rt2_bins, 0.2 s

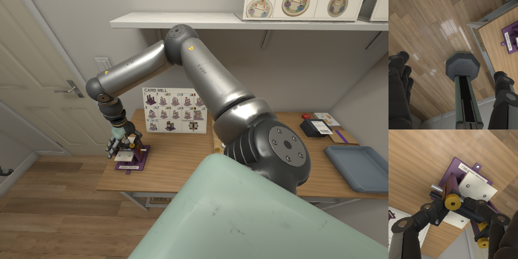R 571 -181 176, 1 4 -100, 32 95 4, 32, tips 0 -26 145, 23 100 131, 0 24 146, -23 100 131. L 595 192 372, 0 0 -100, 0 -100 0, 126, tips 0 76 145, 23 -74 147, 0 -74 147, -23 -74 147. Base. Head -54 48. Camera 103 -64 703, 39 -54 -75, -81 -59 0

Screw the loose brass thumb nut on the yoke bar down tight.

0 128 128 128 127 128 128 198 128 131 128 128 128 128 128 126 128 128 128 128 128 128 128 128 128 128 0 128 128 128 128 128 128 128 128 128 128 128 128 128 128 128 128 128
